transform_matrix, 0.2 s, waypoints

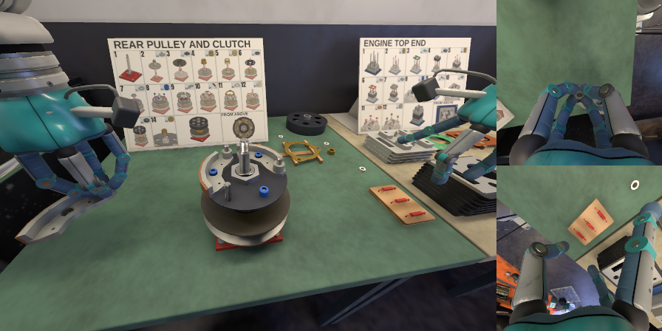R 294 -350 109, -4 1 -100, 1 -100 -1, 43, tips 0 -29 123, 94 0 110, 0 28 123, -96 0 108. L 359 161 105, -1 0 -100, -87 -50 1, 9, tips 0 11 123, 11 0 122, 0 -11 123, -12 0 123. Base. Head -9 38. Camera 162 -14 271, 78 -13 -62, -16 -99 0
right matrix: 0.999 0.008 -0.040 0.294 0.008 -1.000 0.007 -0.350 -0.040 -0.007 -0.999 0.109; gripper: 0.043; thumb: 0.000 -0.029 0.123; index: 0.094 0.000 0.110; middle: 0.000 0.028 0.123; ring: -0.096 0.000 0.108
left matrix: 0.499 -0.866 -0.013 0.359 -0.866 -0.499 -0.004 0.161 -0.004 0.013 -1.000 0.105; gripper: 0.009; thumb: 0.000 0.011 0.123; index: 0.011 0.000 0.122; middle: 0.000 -0.011 0.123; ring: -0.012 0.000 0.123
base: 0.000 0.000 0.000
head: -0.163 0.664

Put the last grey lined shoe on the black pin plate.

right matrix: 0.999 0.008 -0.039 0.294 0.008 -1.000 0.007 -0.350 -0.039 -0.007 -0.999 0.109; gripper: 0.044; index: 0.096 0.000 0.108
left matrix: 0.766 -0.643 -0.015 0.354 -0.643 -0.766 -0.004 0.144 -0.009 0.013 -1.000 0.127; gripper: 0.000; thumb: 0.000 -0.007 0.112; index: -0.013 0.000 0.105; middle: 0.000 0.015 0.105; ring: 0.011 0.000 0.106
